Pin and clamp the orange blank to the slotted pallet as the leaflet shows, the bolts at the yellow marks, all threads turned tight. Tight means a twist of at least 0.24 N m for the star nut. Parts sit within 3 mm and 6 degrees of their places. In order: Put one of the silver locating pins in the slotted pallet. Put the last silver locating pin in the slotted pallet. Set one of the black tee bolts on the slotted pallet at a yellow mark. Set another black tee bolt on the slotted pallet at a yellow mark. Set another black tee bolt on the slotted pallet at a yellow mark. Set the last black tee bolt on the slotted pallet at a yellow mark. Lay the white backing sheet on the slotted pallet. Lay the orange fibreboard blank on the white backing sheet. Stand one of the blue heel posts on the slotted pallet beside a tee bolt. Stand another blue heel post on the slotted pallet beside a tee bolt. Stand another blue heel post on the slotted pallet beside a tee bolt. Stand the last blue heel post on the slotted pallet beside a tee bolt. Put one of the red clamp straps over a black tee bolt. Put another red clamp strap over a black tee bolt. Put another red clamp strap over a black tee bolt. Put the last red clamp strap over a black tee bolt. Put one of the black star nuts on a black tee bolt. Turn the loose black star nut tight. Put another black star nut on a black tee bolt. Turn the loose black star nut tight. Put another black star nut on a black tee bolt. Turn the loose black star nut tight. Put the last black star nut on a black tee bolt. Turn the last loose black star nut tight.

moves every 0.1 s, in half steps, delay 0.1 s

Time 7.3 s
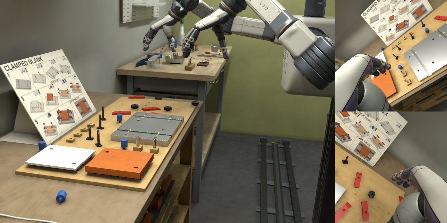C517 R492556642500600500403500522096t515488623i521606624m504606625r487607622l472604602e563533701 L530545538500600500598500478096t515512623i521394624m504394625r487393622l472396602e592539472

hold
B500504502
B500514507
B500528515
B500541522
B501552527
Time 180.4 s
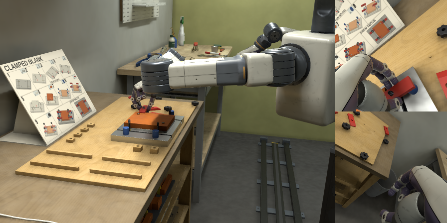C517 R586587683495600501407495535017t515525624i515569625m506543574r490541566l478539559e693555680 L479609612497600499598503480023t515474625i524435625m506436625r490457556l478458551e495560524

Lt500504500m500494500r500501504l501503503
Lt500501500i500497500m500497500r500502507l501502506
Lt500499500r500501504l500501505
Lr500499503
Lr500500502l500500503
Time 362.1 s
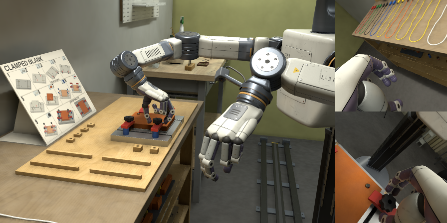C517 R494606562504600499597496523040t515519624i524574625m507574625r490540566l479539560e519546613 L529586422496600499572504569032t515477624i523430626m506430625r490460566l478461559e625551405

R498498500503378503500e500444438
R498496500503406503500
R498498502502442502500t500505500i500495500m500494500
R498498502502472502500t501503500i500499500m500498500
Rt502517497i499492499m499492498r500500498l500500498
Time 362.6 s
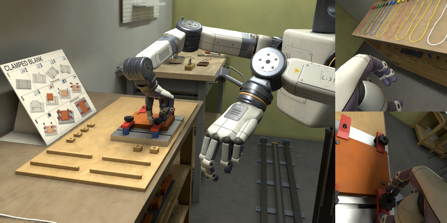C517 R494605562502600502560497580034t515522624i524571625m507571625r490540566l479539560e519539605 L530586422496600499572504569032t515477624i523430626m506430625r490460566l478461559e625551405

Rt500503500i500496500m500495500r500500501l501500500
Rt500502500r500500501
R500500500t500508498i499495499m500495498r500501500
Rt502527491i498489497m499489495r500500497l500500498e500496498
Rt505541482i497482494m499483492
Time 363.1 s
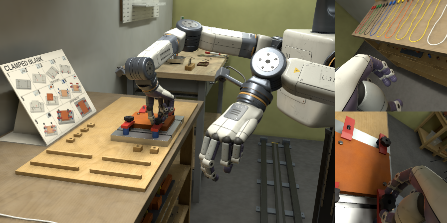C517 R494605562502600503559497581026t515526624i524568625m506568625r490541565l479539559e519538605 L530586422496600499572504569032t515477624i523430626m506430625r490460566l478461559e625551405

Rt505539483i498482494r500500497l501500497
Rt505539482i498479493m499480492r500500497l501501497
Rr500500497
Rr500500497l500500498
Rt504537483i496480493m501481492r500500497l500500498
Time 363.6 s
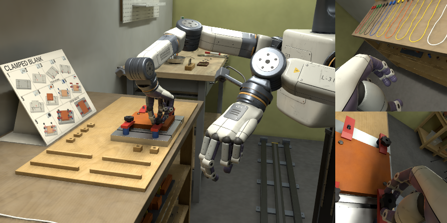C517 R494605562502600503559497581024t515528623i525567625m504567625r490540561l479540555e519538605 L530586422496600499572504569032t515477624i523430626m506430625r490460566l478461559e625551405

Rt504536484i496481493m501482492l500500498
R500500500500526500500t504533486i496483494m501484493r500501497l500501498
R500500502500574500500t504532487i497483495l500501498e499514514
R497502503498610500500t504531488i497484495m500485494
R497502503498624500500r499501499l500501499e502518554
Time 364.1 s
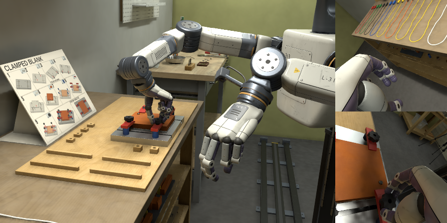C517 R494605562502600502587497549025t515528624i524568625m506567625r491541557l479541552e519540607 L530586422496600499572504569032t515477624i523430626m506430625r490460566l478461559e625551405

R499502504498628500500t503530488m499485494
R499502504500630500500r499501499l500501499e516502592
R499502504498628500500
R502500502498626500500e535494615
R502500502498626500500t504532488i498483495m500484494r500501499
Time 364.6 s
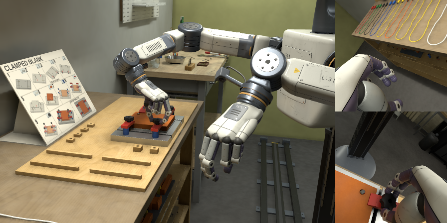C517 R494606562502600499583497444025t515528624i524568625m505567625r490542556l478542551e524541630 L530586422496600499572504569032t515477624i523430626m506430625r490460566l478461559e625551405

R502502502498628500500e556480613
R502502502498622502500
R503500503498612502500e555458574
R502502500498598502500t504530488i497484495m500485494r500501500
R502500500498578502500
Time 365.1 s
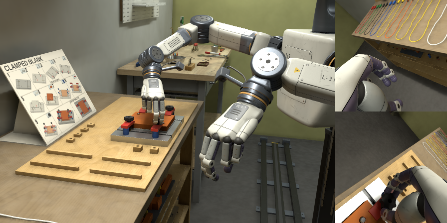C517 R494606562500600497496497400024t515528624i525568625m506568625r490543555l478542551e537533651 L530586422496600499572504569032t515477624i523430626m506430625r490460566l478461559e625551405

R502502498498554502500t504529489
R500502498500542500500e510446490
R500502498500538500500
R500502500500538500500m500486494
R502502500500538500500i497485495e508436467
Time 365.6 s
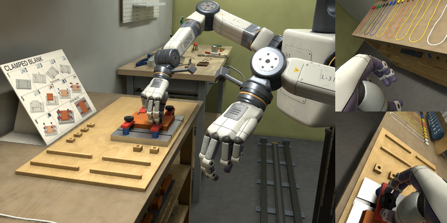C517 R494606562498600497454497411025t515528624i524568625m506568625r490543556l478542551e540519648 L530586422496600499572504569032t515477624i523430626m506430625r490460566l478461559e625551405

R502502500500538500500e505460477
R502502500500540500500i497484495e501490494
R500502500500542498500e497522514
R500502500500544500500t504531488i498483495m500485494e493546523
R498502500500542500500e491554523
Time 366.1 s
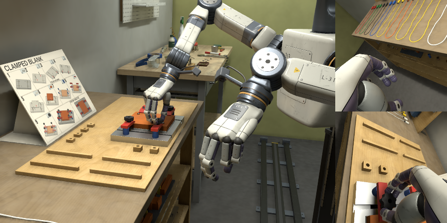C517 R495606562498600498427497432025t515528624i524568625m506568625r490543556l478542551e540518648 L530586422496600499572504569032t515477624i523430626m506430625r490460566l478461559e625551405

R498502500500542500500e488550516
R500502500500552500500e482556506
R500502498500578500500
R500502498500602500500t504530488i497484495
R499502496502618500500
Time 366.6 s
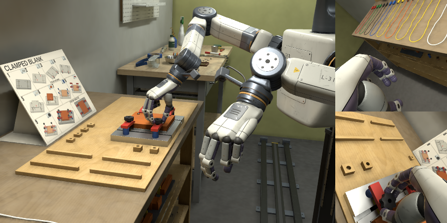C517 R495606562497600499402497480025t515528624i525568625m507568625r490543556l478542551e534528645 L530586422496600499572504569032t515477624i523430626m506430625r490460566l478461559e625551405

R499502496502618500500
R500500498502592500500e461500411
R500500500502560500500t503523492i498488496m499489496
R500500502502530498500t501508498i499496499m500496499
Rt500499500i500501500m500501500
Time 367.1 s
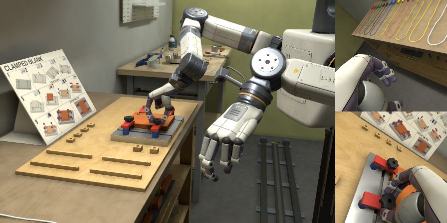C517 R495606562496600501411496546025t515527624i524568625m506568625r490543556l478542551e525529627 L530586422496600499572504569032t515477624i523430626m506430625r490460566l478461559e625551405

Rt500497500i500503500m501503500
R500502500500500500500t500496500i500505500m500505500
Rt500492500i499507500m500507500r500498504l500498504
Rt500494500i499505500r500499504l500499503
Rt500497500i499501500m500501500r500498507l501498506
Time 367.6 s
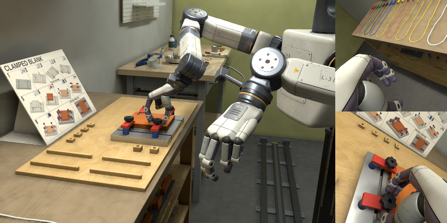C517 R494606562497600502412496547041t515520624i524575625m506575625r490542559l478540553e525529627 L530586422496600499572504569032t515477624i523430626m506430625r490460566l478461559e625551405

R502500500500492500500r500500504l501499503
R500500500500452500500r500500504l500500502e517496543
R500500502500406500500r500500502l500500502
R501498504500380500500r500500502e554504615
R503500507500376500500
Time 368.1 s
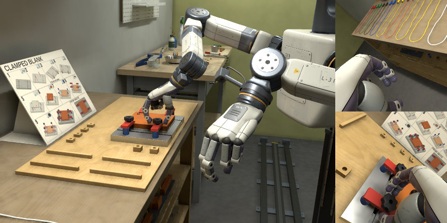C517 R494606562497600500400497495040t515519624i523574625m507574625r490541564l478540558e531529641 L530586422496600499572504569032t515477624i523430626m506430625r490460566l478461559e625551405

R502498502498392500500r500499501l500500502e552508586
R500500500498410500500r500499501e539490552
R498498500498422500500
R498498500498430500500r500500501e518478512
R496498501498438502500
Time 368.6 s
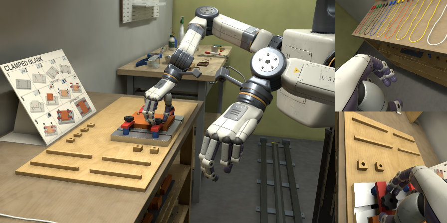C517 R495606562499600499433498426040t515519624i523574625m507574625r490540565l478539559e540527653 L530586422496600499572504569032t515477624i523430626m506430625r490460566l478461559e625551405

R496498501498444502500e501526513
R496500501498446500500e498556520
R498500502500442500500e494576519
R498500500500432500500e488586508
R500500500500422500500e479592491 Le502496500
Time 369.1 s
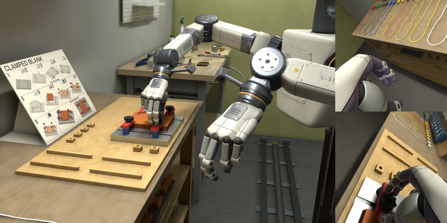C517 R494606562499600497479497402040t515519624i523574625m507574625r490541566l478540560e539540655 L530586422496600499572504569032t515477624i523430626m506430625r490460566l478461559e625551405

R500502500498414500500
R498500500498398500500
R497500497500384500500
R497500495500376500500
R499500496500374500500e444508385
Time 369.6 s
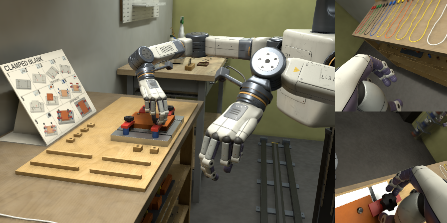C517 R494606562503600497572496431040t515519624i523574625m507574625r490541566l478540560e528552640 L529586422496600499572504569032t515477624i523430626m506430625r490460566l478461559e625550405

R498500498502372500500e450486378
R498500498503372503500
R499498496503374503500e474466389
R499498496502372502500e483448402
R498498498503372503500e493432414
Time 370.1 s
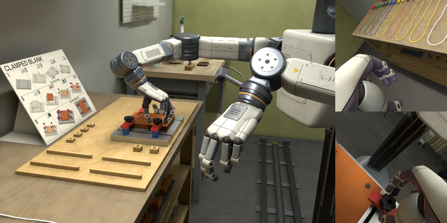C517 R494606562504600499597496522040t515519624i523574625m507574625r490541566l478540560e519547613 L529586422496600499572504569032t515477624i523430626m506430625r490460566l478461559e625550405

R500498500503376503500e500440438
R498498502503408503500
R498498502503442503500t500505500i500495500m500494500
R498500502502472502500t500503500i500499500m500498500
Rt501517497i499492499m499492498r500500498l501500498
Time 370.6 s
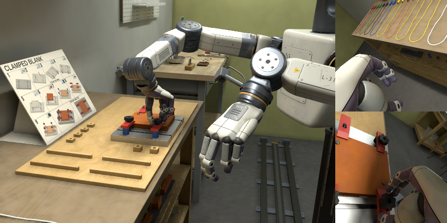C517 R494606562502600502560497580033t515522624i523571625m507570625r490541566l478540560e519539605 L530586422496600499572504569032t515477624i523430626m506430625r490460566l478461559e625550405

Rt500503500i500495500m500495500r500499500l501500500
R500500500t500498500i500496500
Rt501511498i500494499m500494499r499500500l500499500
Rt503530490i499488496m499489495r500500497l500500497
Rt505542481i498483494m499484492
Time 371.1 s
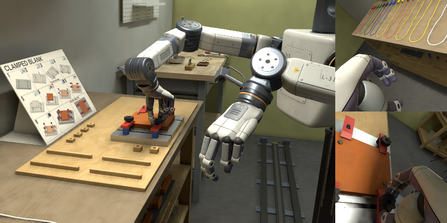C517 R494606562502600502559497580027t515526624i524568625m506567625r490540565l479539558e519539605 L530586422496600499572504569032t515477624i523430626m506430625r490460566l478461559e625550405

Rt505539482i498482494m499483492r500500497
Rt505539482i497479493m500480491r500500497l501501498
Ri497478492l501501498
Ri497478493r500500497l501501498
Rt505538483i498479493r500501497l500500498
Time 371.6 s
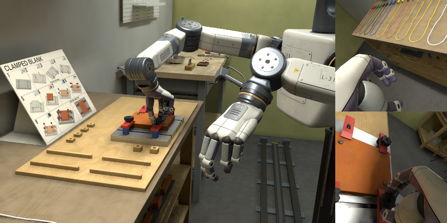C517 R494606562502600502559497580025t515528624i524568625m507567625r490540560l479540554e519539605 L530586422496600499572504569032t515477624i523430626m506430625r490460566l478461559e625550405

Rt505537484i498480494m498481492l500500498
R500500500500526500500t505535485i497481494m498482493r500501498l500500498e498502498
R498500500500574500500t505534486i496482495m498483493r500501498l500501498
R498502502500610500500t505533486e498522528
R497502503500624498500t505532487i498482494m499484493r500501499e503516550
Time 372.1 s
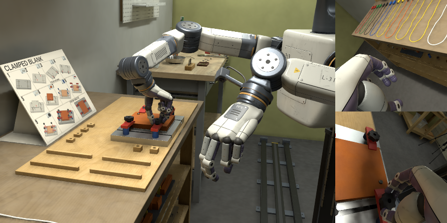C517 R494606561503600502592497539025t515528624i523569625m506567625r490541557l478541551e518541608 L529586422496600499572504569032t515477624i523430626m506430625r490460566l478461559e625550405

R497502503498626500500i498482494r499501499
R500500502498628500500t504531488i498483495e516506594
R500500502498626500500m500485494r500501499
R499500504500626500500e537496617
R501500504498626500500e547490619
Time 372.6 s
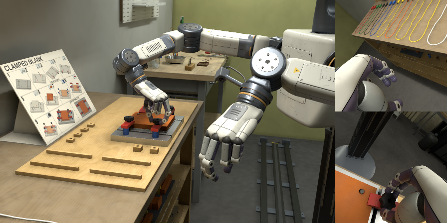C517 R493606562503600499583497444025t515528624i524569625m506567625r490542556l478541551e523542630 L529586422496600499572504569032t515477624i523430626m506430625r490460566l478461559e625550405

R501502504498628502500
R502500502498622502500e559472600
R502500502498610502500
R502500500498598502500e546446549
R502500500498576502500
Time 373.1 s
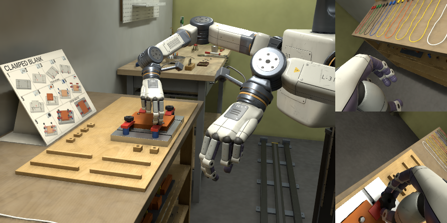C517 R494606562501600497496497400025t515528624i524568625m507567625r490542556l478541551e536534651 L530586422496600499572504569032t515477624i523430626m506430625r490460566l478461559e625550405

R502500500500554502500
R502502500500542502500
R502502500500540500500
R502500500500538500500
R500500500500538500500e505428460
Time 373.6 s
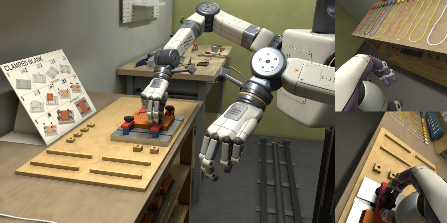C517 R494606563499600497457497410025t515528624i524568625m507567625r490542556l478541551e540520649 L530586422496600499572504569032t515477624i523430626m506430625r490460566l478461559e625550405

R502502500500538500500e503450468
R502502500500540498500e502484490
R502502500500542500500e499522514
R500502500500542500500e494546525
R500502500500542500500e491552523
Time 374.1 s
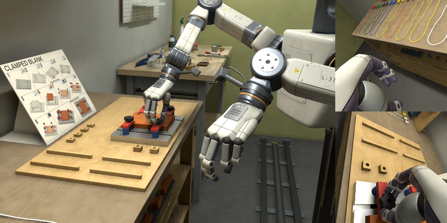C517 R495606562498600497429496430025t515528624i524568625m507567625r490542556l478541551e540518648 L530586422496600499572504569032t515477624i523430626m506430625r490460566l478461559e625550405

R498502500500542500500e488550516
R500502500500550500500e483552504
R500502500502578500500e468544480
R500502500500602500500
R500502498500618500500e443504407
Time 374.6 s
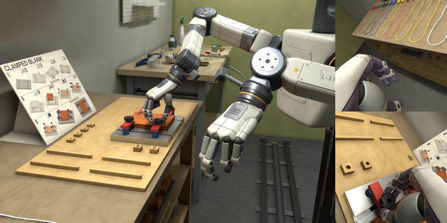C517 R494606563497600499402496480025t515528624i524568625m507567625r490542556l478541551e534529645 L530586422496600499572504569032t515477624i523430626m506430625r490460566l478461559e625550405

R501500496502620500500
R501500496502594500500e458496404
R500500498502560498500t503525491i498487496m499488495
R502500502502528498500t501509498i499495499m500496499
Rt500499500i500501500m500501500
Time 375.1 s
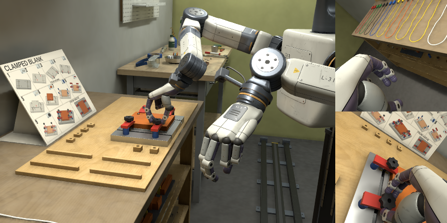C517 R495606562497600501411496546026t515527624i524569625m506567625r490542556l478541551e525529627 L529586422496600499572504569032t515477624i523430626m506430625r490460566l478461559e625550405

Rt500497500i500503500m500503500
Rt500496500i500505500m500505500
Rt500493500i500507500m500507500r500500503l500499501
R500500500500502500500i500504500m500504500r500499504l500498505
Rt500497500i500500499m500501500r500498507l500499504
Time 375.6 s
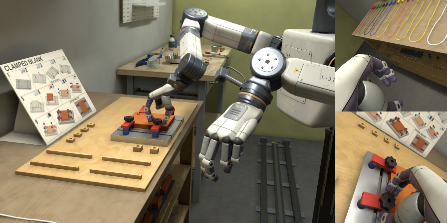C517 R495606562497600502412496547040t515520624i524576626m506575625r490542558l478540553e525529627 L530586422496600499572504569032t515477624i523430626m506430625r490460566l478461559e625550405

R500500500500492500500i500498500r500500504l500499503
R498502500500450500500r500500504l500500502
R498502500500406500500r500500502e537498590
R502500502500382500500l501500502
R503498505498376500500r500500502e561508610
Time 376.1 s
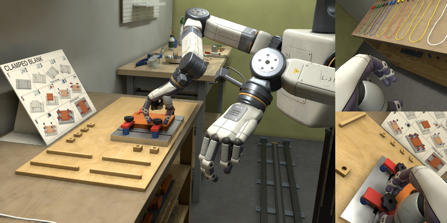C517 R494606562497600501400497496039t515519624i524574625m506574625r490541564l478540557e531529640 L530586422496600499572504569032t515477624i523430626m506430625r490460566l478461559e625550405

R502498502498392500500r500500502l501500502
R498498500498410500500l500500502e539488552
R498500500498420500500r500499501
R498498502498428502500
R498498502498438502500
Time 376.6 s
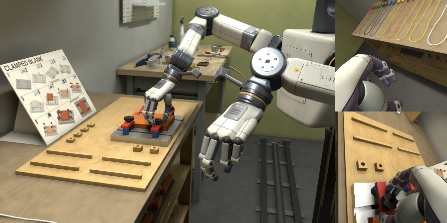C517 R495606562498600498433498426039t515519624i524574625m506574625r490540566l479539559e540527653 L530586422496600499572504569032t515477624i523430626m506430625r490460566l478461559e625550405

R496498501498444502500e502522511
R496498499500444500500e496558518
R498500502500440500500e494576517
R500500502500430500500e487590505
R500500500498422500500e478594489
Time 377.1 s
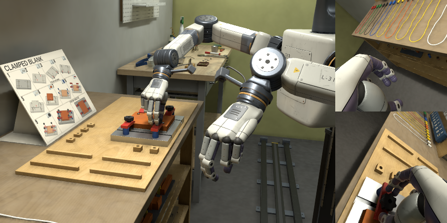C517 R494606562499600497486497401039t515519624i524574626m506574625r490540566l479539559e539540656 L530586422496600499572504569032t515477624i523430626m506430625r490460566l478461559e625551405

R498502500498412500500
R496502499500396500500
R497500497500382500500
R499498496500376500500
R499500496500374500500e443498382
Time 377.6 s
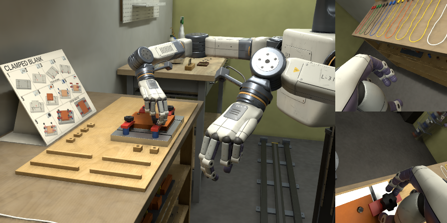C517 R494606562502600497565496424039t515519624i524574626m506574625r490540566l479539559e527553640 L529586422496600499572504569032t515477624i523430626m506430625r490460566l478461559e625550405

R499500496502374500500e452482378
R497498497502374502500
R499498496502372502500e474470389
R498500498503374503500e483448402
R498498498503374503500e494430417
